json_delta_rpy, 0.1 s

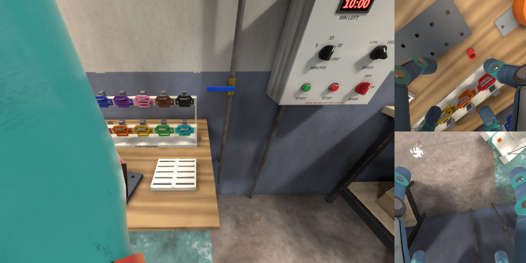R 537 -218 520, 0 0 -100, 0 100 0, 126, tips 0 -73 123, 72 0 123, 0 72 123, -72 0 123. L -2 627 272, 2 8 -100, -82 57 3, 70, tips 0 42 123, 41 0 123, 0 -41 123, -41 0 123. Base. Head 55 35. Camera 126 72 455, 47 67 -57, 82 -57 0

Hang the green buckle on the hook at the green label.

{"done": true}
